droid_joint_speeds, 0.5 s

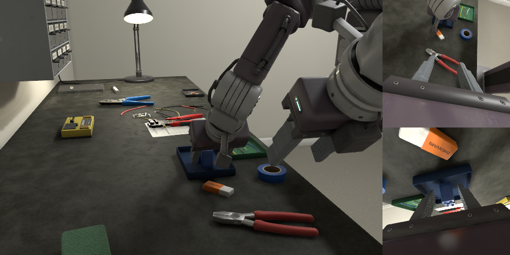R joints -30 89 48 -40 74 -38, 480 -133 33, 0 -71 -71, 100 0 0, 54. L joints 26 55 92 44 65 33, 439 187 168, 0 -70 -71, -100 0 0, 54. Torso joints 742. Camera 666 584 344, -19 -93 -31, -98 20 -1

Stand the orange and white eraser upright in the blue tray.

[-0.22, -0.33, 0.42, -0.08, -0.11, 0.00, 0.51, 0.00, 0.00, 0.00, 0.00, 0.00, 0.00, 0.51, 0.000]
